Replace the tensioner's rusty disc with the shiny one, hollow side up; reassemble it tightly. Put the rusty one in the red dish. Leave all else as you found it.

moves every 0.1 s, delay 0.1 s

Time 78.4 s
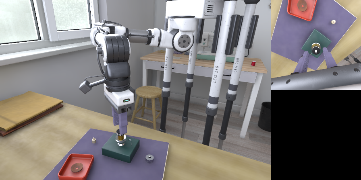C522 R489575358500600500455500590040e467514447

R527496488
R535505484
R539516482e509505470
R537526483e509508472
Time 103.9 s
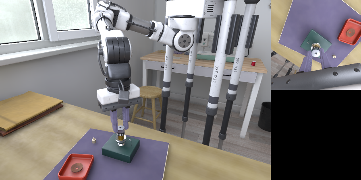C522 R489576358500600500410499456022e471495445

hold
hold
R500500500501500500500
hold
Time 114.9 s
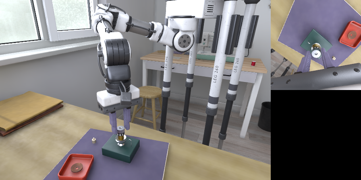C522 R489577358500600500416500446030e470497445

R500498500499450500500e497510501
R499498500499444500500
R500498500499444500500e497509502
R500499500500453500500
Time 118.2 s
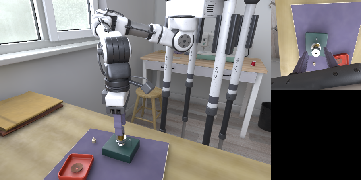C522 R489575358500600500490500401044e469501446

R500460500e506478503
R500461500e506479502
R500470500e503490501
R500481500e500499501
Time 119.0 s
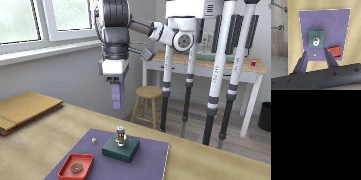C522 R489555358500600500490500401044e471494448

hold
hold
hold
hold
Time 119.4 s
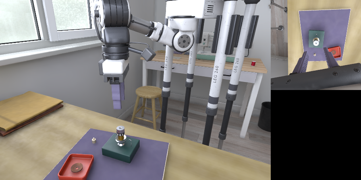C522 R489555358500600500490500401044e471494448

hold
hold
hold
hold
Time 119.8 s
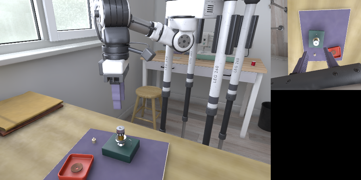C522 R489555358500600500490500401044e471494448

done
